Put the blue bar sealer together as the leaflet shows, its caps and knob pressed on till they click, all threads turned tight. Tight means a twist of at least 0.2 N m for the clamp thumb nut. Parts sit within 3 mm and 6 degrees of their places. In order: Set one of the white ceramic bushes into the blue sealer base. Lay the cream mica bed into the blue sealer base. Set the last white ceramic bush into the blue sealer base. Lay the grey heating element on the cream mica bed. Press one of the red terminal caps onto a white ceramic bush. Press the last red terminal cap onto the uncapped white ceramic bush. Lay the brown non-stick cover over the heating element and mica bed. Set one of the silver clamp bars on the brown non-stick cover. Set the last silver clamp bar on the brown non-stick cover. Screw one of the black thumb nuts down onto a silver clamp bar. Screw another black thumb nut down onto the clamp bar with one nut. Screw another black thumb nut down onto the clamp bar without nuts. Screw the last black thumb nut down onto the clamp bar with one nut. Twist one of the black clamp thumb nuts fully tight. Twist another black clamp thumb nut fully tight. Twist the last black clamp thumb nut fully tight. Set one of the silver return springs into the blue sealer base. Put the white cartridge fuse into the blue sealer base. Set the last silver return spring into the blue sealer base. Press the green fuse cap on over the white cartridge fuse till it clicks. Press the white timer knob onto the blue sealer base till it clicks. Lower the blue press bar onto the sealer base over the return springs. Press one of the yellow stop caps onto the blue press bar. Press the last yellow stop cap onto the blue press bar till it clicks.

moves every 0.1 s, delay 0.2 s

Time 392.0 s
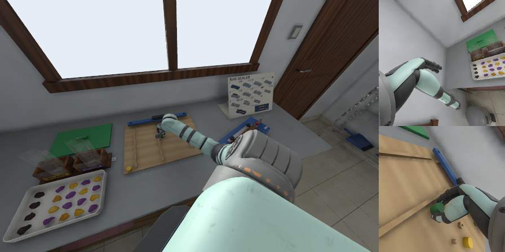C546 R460656379500600500439500580025t513521604i520557606m505558605e537617322 L374528221500600500579500439081t513510603i518411604m503410605e422504141 E448544

Rt500504500i500493500m500495500
Rt500499500i500499499m500495500
Rt500504499i499497499m500499499
Rt501509497i499496498m500499498
R501497500t501508498i499497499m500500499
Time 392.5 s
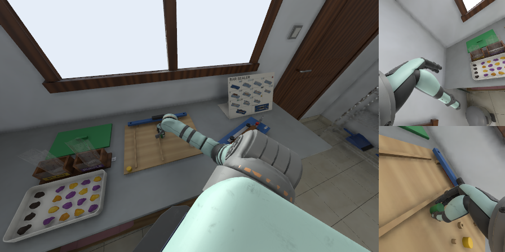C546 R460656379500600500439500580018t513521605i520552606m505552606e537617322 L374528221500600500579500439081t513510603i518411604m503410605e422504141 E448544

R501492500i500496499m500498499
R502485499
R512478496500501500500
R524473492499502500500
R537477488500504500500m500497499
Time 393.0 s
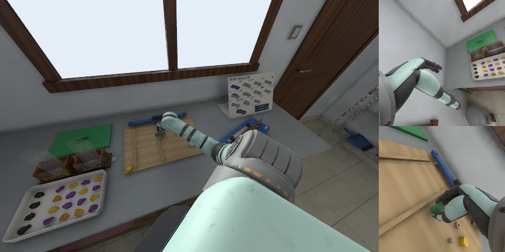C546 R461652379500600500440500580017t513523604i521552606m505553605e537617322 L374528221500600500579500439081t513510603i518411604m503410605e422504141 E448544

R546484485500505500500t501507499i498495499
R550487484500506500500m500496499
R551487483499506500500
R551487483499506500500t501508498m500497499e538497475
R551488483500506499500
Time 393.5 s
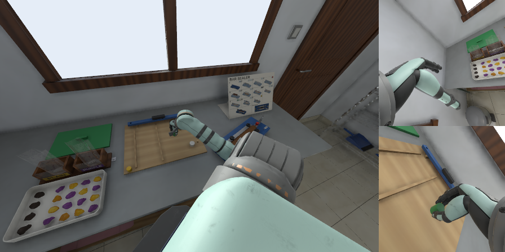C546 R483642372499600500447499585017t513523605i520552606m505553605e554617316 L374528221500600500579500439081t513510603i518411604m503410605e422504141 E448544

R551488483500506499500
R551487483499506499500
R551487484499506499500
R551487484500506500500
R551487483500506500500
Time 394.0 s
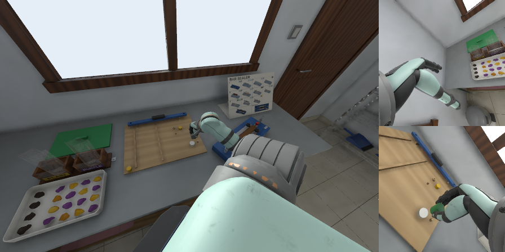C546 R511635363500600500457500590017t513523604i520552606m505553605e576613301 L374528221500600500579500439081t513510603i518411604m503410605e422504142 E448544

R550487483500506500500
R550488483500506499500e524479459
R550488484500506499500e519478458
R549487484499506500500e516476459
R549488484499506500500
